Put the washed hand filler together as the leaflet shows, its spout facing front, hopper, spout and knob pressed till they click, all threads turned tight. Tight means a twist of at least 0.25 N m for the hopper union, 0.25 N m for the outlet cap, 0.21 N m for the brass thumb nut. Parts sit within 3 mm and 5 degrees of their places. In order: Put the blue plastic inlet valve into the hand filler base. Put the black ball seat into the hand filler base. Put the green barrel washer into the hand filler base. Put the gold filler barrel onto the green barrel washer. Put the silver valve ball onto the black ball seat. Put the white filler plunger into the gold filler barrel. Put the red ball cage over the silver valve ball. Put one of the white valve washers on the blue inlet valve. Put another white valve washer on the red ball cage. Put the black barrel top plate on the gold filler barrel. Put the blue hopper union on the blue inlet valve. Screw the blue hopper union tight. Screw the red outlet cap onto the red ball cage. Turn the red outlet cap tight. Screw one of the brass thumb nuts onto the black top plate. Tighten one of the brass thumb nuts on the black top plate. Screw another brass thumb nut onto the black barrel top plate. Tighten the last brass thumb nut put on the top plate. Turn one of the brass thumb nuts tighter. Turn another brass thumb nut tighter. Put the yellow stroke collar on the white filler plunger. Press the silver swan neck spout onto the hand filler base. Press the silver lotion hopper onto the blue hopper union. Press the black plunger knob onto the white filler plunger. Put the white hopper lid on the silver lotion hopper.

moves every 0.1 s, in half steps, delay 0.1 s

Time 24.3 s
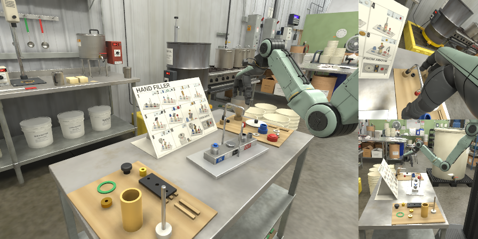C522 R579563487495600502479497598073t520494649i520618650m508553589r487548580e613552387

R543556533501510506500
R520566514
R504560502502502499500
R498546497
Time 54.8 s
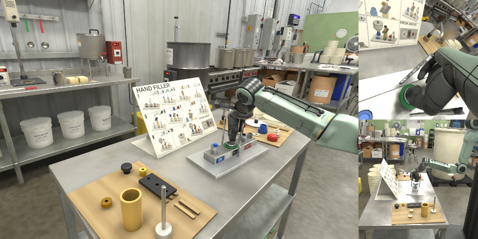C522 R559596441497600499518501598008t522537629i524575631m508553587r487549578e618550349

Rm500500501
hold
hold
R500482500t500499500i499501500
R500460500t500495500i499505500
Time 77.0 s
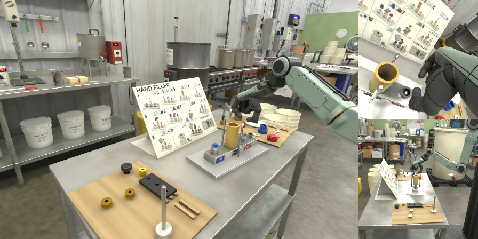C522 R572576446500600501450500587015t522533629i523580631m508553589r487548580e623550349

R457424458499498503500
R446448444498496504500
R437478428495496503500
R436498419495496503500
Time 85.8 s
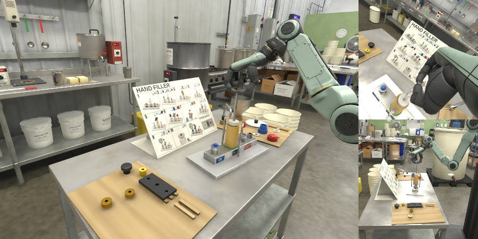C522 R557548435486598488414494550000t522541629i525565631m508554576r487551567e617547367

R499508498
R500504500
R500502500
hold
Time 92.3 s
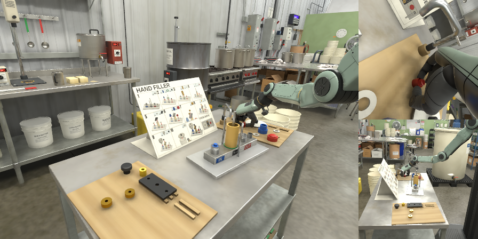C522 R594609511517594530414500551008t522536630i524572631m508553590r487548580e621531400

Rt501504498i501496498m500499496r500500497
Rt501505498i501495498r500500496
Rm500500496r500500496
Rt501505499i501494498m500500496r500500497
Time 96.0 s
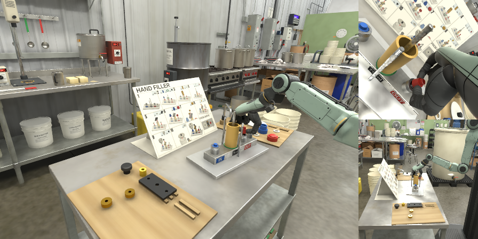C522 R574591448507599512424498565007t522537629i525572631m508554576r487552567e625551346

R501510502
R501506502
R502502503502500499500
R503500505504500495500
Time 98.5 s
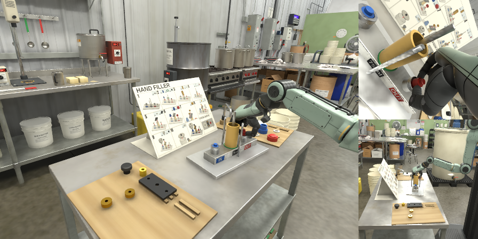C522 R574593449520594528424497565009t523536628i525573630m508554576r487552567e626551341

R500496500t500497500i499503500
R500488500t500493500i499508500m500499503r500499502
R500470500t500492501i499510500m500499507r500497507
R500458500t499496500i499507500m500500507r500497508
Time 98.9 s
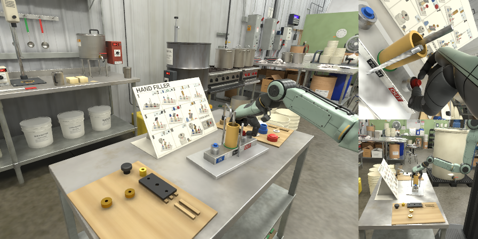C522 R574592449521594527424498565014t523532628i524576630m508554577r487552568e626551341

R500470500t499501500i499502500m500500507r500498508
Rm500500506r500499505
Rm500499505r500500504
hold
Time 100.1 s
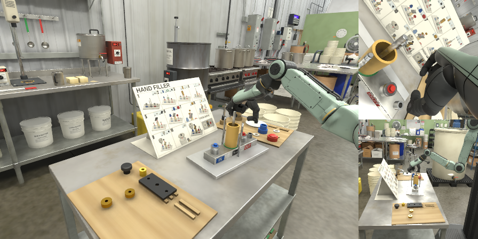C522 R573580459514596523417499556025t522526629i522587630m508552590r487549580e621550356

R544538570485472509500
R556540560485474506500
R563542551485476506500
R568542544486480504500
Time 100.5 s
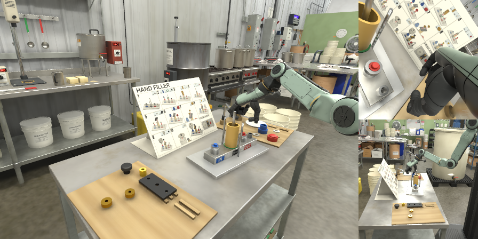C522 R581588474505599512407500537025t522526629i522587630m508552590r487549580e622544377

R570542535488482503500
R566542526489484502500
R558540519491486501500
R539536512494492501500
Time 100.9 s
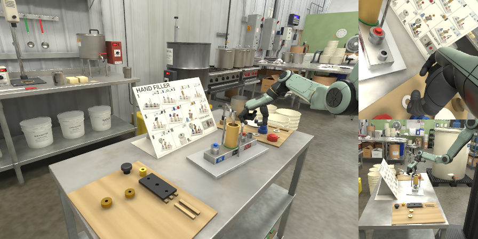C522 R596598482501600502403500523025t522526629i522587630m508552590r487549580e627536393

R522534506497496499500
R508524502
R501508502
hold
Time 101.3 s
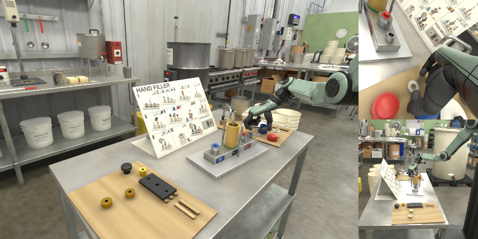C522 R602605483500600499402500518025t522526629i522587630m508552590r487549580e630532399

hold
R500512500
R500526500503500501500
R500526500
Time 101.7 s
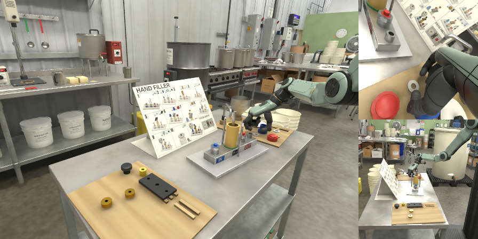C522 R602606484500600499402501518025t522526629i522587630m508552590r487549580e629532400

R499518498
R500508500
hold
hold
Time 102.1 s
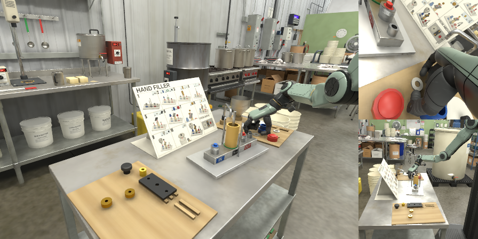C522 R602611484500600500402500518025t522526629i522587630m508552590r487549580e630531400

Rt500502500i500499500
Rt500505500i500495500
hold
Ri500495500
Rt500502500i500495500
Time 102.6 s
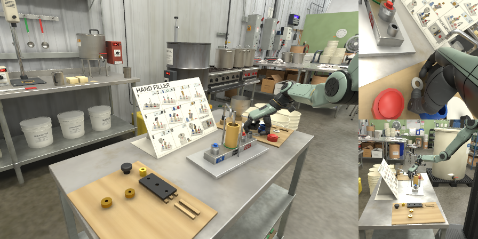C522 R602611484500600500402500518019t522530629i523583630m508552590r487549580e630531400

Ri500495500
Rt500502500i500495500
Rt500503500i500495500
Rt500499500i500499500
R500502500t500502499i500498499m500500498r500500498
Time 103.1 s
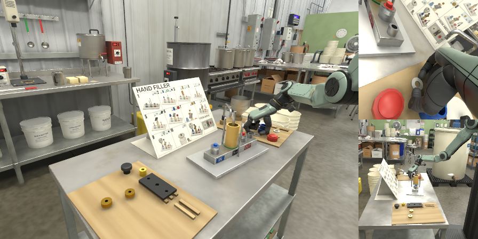C522 R602610484500600500402500518014t522532629i523577631m508552590r487549580e630531400

Rt501503498i501497498m500499496r500500496
Rt501505499i501496499
Rm500500496r500500496
Rm500500496r500500497
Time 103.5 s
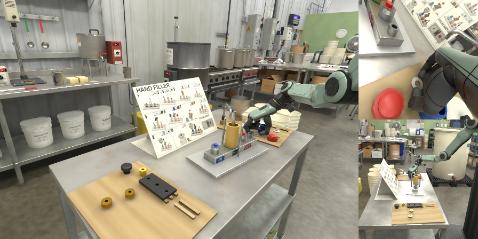C522 R602611484500600500402500518013t523532629i524578631m508551586r487549576e630531400

Rm500500496r500500497
Rm500500496r500501497
hold
R499500498m500501497r500501498
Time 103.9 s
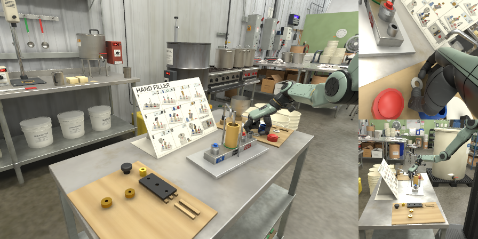C522 R602610484500600500402500518013t523532629i524578631m508552580r487549572e630531400

R496484498
R492464498m500501498r500501498
R478448494500504500500
R460440487498506501500
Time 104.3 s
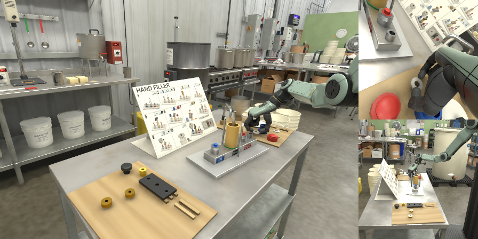C522 R601605483500600501402500519014t523532630i524577631m508553578r487550570e629533398

R441436479498506501500
R433430477500508500500
R430430472500510500500
R430430467498510501500
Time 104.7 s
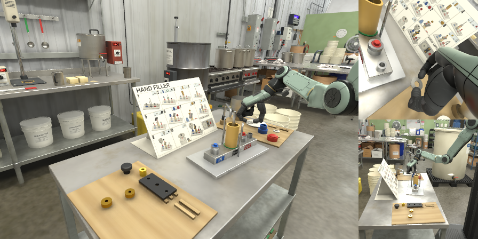C522 R588590479500600501403500525014t523532630i524577631m508553577r487551569e625537391

R427434464498510501500
R426438462498512501500
R427440455498512501500
R429440451498512501500
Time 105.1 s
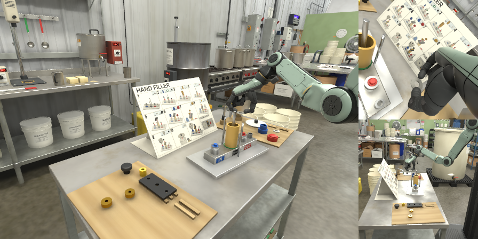C522 R572576470500600500406500533014t523532630i524577631m508553577r487551569e619541384

R432442448498512501500
R435442445500514500500
R439442441500514500500
R443444436498512501500
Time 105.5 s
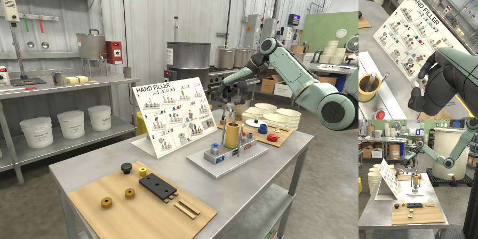C522 R557563458500600501410500543014t523532630i524577631m508553577r487551569e614543378

R448446431498514501500
R450458427498516501500
R455494424498514501500
R462534425500514500500
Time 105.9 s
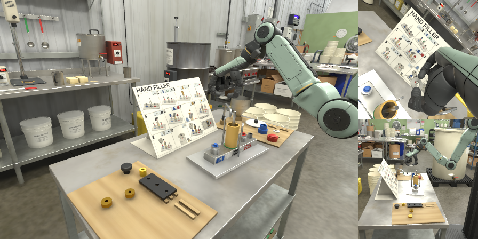C522 R546553442500600500415500553014t523532630i524577631m508553577r487551569e610545371

R474564432500514500500
R481580441498512501500
R486588445498510501500
R490588448500508500500
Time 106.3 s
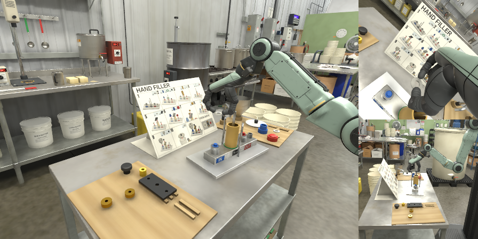C522 R540567428500600499421500561014t523532630i524577631m508553577r487551569e614549356

R494582462501506502500
R497574479501504502500
R500558493t499503498
R500542500
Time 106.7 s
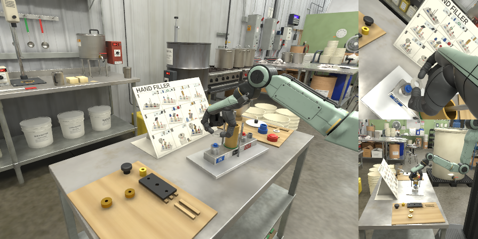C522 R539585421500600500424500565014t523532630i524577631m508553577r487551569e622551345

R500522500
hold
R500500500
R500500500
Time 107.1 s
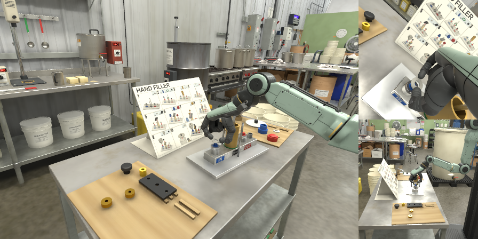C522 R539589421500600500424500565014t522533629i524578631m508553577r487551569e623551344

hold
R500504500
R499508503501500502500
R501510502
R500510500
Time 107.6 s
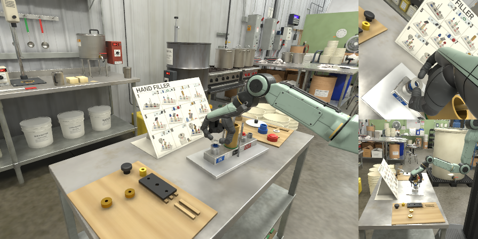C522 R539590421499600500424499565014t522533629i524578631m508553577r487551569e623551344

R500512500
R500510500
R500510500
R500510500
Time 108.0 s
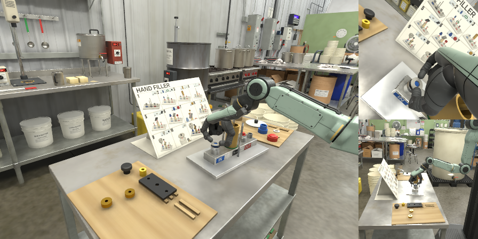C522 R539592421499600500424499565014t522533629i524578631m508553577r487551569e624551343

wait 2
R500500500
hold
Ri500496498
Rt500501499i500499499
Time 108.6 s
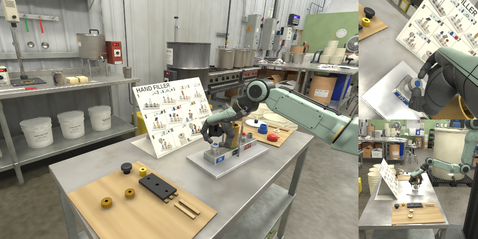C522 R539593421499600500424499565014t522533629i524578631m508553577r487551569e624551343

Rt500499500i500501500
hold
Rt500498500i500501500
Rt500497500i499505500m500499504r500499504
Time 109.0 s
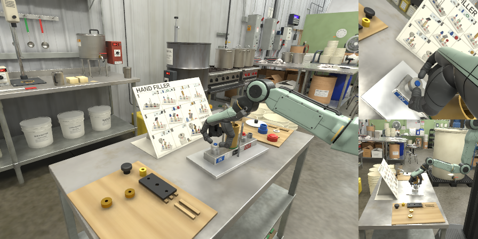C522 R539593421499600500424499565015t522532629i523578631m508553577r487551569e624551343

Rt500494500i499507500m500500507r500499506
R500496500t500497500m500500507r500499507
R500488500i500502499m500500507r500499506
R500476500m500500505r500499504
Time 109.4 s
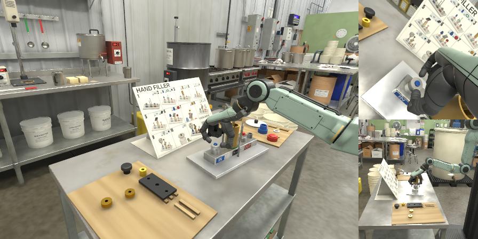C522 R539593421499600500424499565023t522527629i522585631m508553584r487549575e624551343

R500468500r500499503
R500478500
Rm500500501
hold
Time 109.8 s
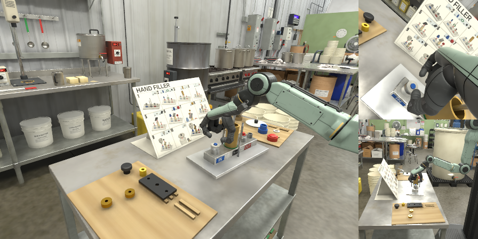C522 R539588421499600501424499565022t522528629i523585630m508553589r487548580e623551344

hold
R500482500t500498499i499502500
R500460500
R501444506t500498500i500502500
R505432516
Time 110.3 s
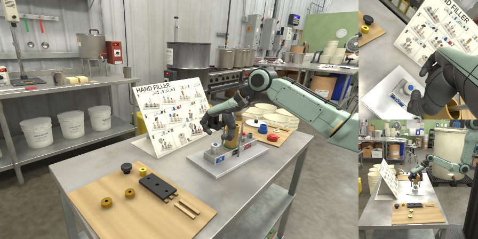C522 R539584421499600501424499565024t522526628i522586630m508552589r487548580e623551345

R510422533
R515420549
R518418554
R523420554
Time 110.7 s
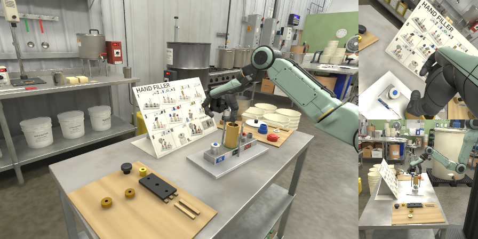C522 R541567428498600501424498565025t522525629i522587630m508552589r487548580e617550352

R528430560
R535448567
R544484574
R550516577
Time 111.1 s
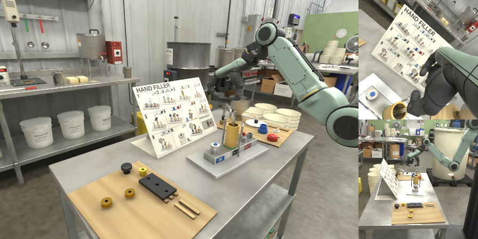C522 R547552441499600500424499565025t522525629i522587630m508552589r487548580e611546366

R555532577
R557534573
R563536567
R567534565
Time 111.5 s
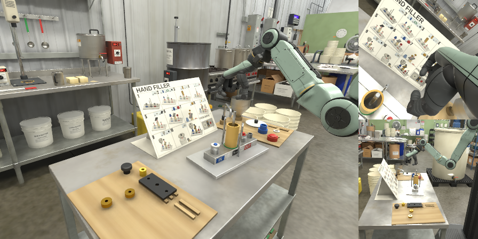C522 R559558458499600500423499564025t522525629i522587630m508552589r487548580e614544374

R569534561502502499500
R571536558
R573536557
R576536553502500499500
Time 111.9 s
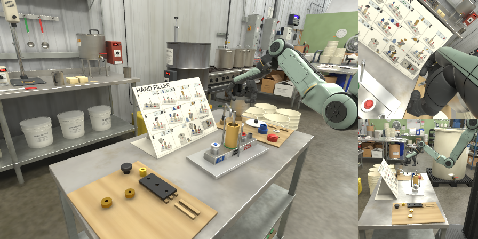C522 R574566472499600500424499565025t522525629i522587630m508552589r487548580e618543379

R580534548
R582534544
R583536542
R583534539
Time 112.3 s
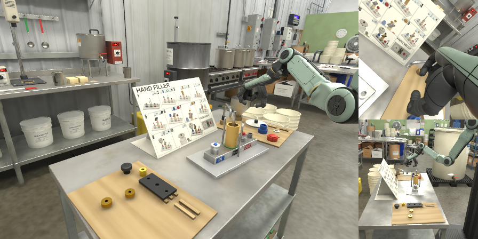C522 R592574483499600500424499565025t522525629i522587630m508552589r487548580e624540385

R585534533
R587534530
R588536527
R589538524
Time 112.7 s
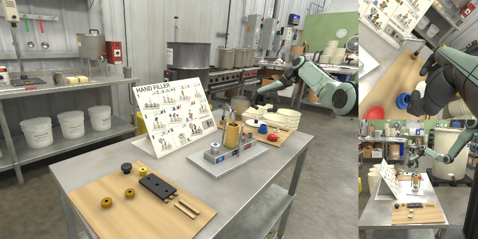C522 R611582491499600500424499565025t522525629i522587630m508552589r487548580e631537391

R581548519
R571558514501500497500
R553564508
R535560505
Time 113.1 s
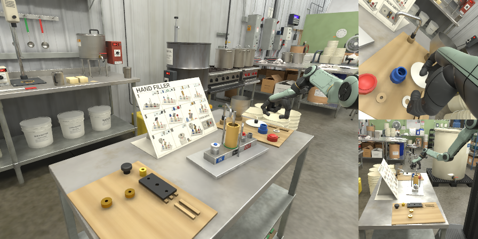C522 R629593496499600500424500565025t522525629i522587630m508552589r487548580e638534396

R520552502
R508538502
R502520499
R499506498
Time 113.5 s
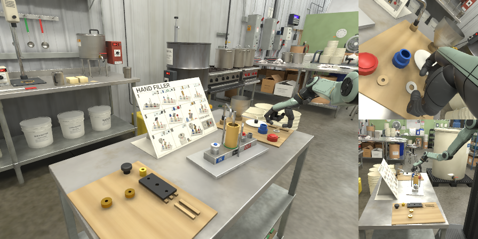C522 R634604497500600500424500565026t522525629i522587630m508552589r487548580e641531399

hold
hold
R500514500
R500528500
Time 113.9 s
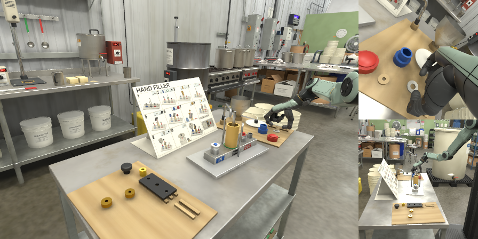C522 R634605496500600500424500565026t522525629i522587630m508552589r487548580e641531399

R500528500
R501518502
R500508500
R500502500
